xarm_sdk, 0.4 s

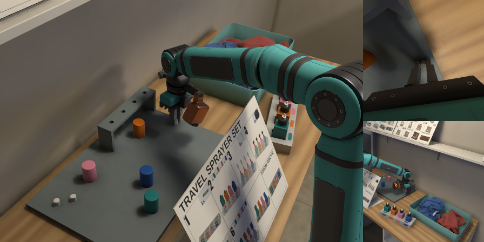R 705 -157 30, 0 0 -100, 0 -100 0, 14. Base. Camera 78 595 824, 48 -61 -63, -75 -65 5
arm.set_servo_cartesian([705.1, -157.0, 30.0, 179.9, 0.2, -0.2])
arm.set_gripper_position(111)
base.move(0.0, 0.0, 0.0)

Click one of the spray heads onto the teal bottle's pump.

arm.set_servo_cartesian([691.3, -165.3, 57.9, 179.9, 0.0, 0.0])
arm.set_gripper_position(62)
base.move(0.1, 0.0, 0.0)
